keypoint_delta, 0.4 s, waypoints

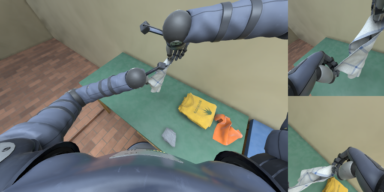R 127 297 400, 7 99 12, 42 -14 89, 0, tips 16 42 123, 21 57 125, 4 56 124, -12 52 122, -28 54 109. L 17 430 358, 33 94 12, 32 1 -95, 0, tips 15 -46 122, 21 -57 125, 4 -55 124, -13 -53 122, -28 -55 109. Base. Head 3 58. Camera 1529, 0 85 53, 100 0 0

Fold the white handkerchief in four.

R511508495496501501485501505t500509497i500493497m500498499r500501500l500501500 L495495510488504486492504487t501494498i500506498m500500500r500500500l500500500 B500500501 E499500
